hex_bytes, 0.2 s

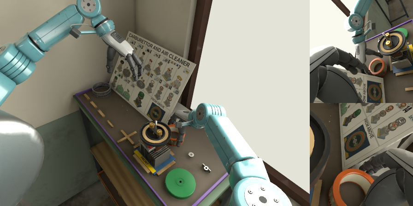R 100 577 512, -24 97 -4, -16 0 99, 93, tips 15 -7 124, 24 101 126, 7 101 125. L -96 355 580, 0 100 0, -94 0 35, 90, tips 15 5 125, 24 -100 126, 6 -99 125. Base. Camera 620, 2 64 77, 100 -4 0

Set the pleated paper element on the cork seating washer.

8008008078008008001277FF8338008017E77F38017D7800800800800800800800101800800800800800800800800800800800800
